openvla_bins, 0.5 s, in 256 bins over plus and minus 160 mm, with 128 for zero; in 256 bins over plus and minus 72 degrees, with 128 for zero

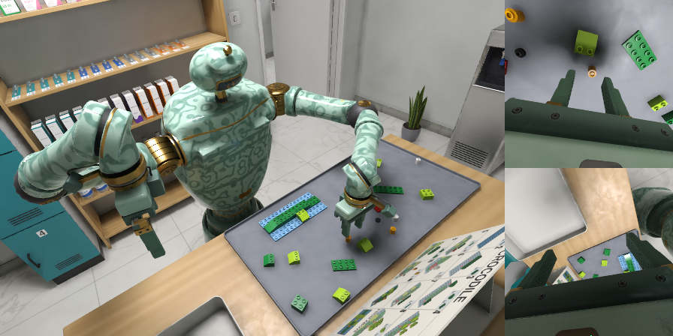R -186 111 528, 12 77 62, -36 -55 75, 110. L 291 176 814, 12 77 63, -84 42 -35, 42. Base. Camera 1542, -13 -77 -62

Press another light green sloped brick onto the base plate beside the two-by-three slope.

128 128 128 128 128 128 255 152 143 117 128 128 129 98 128 128 128
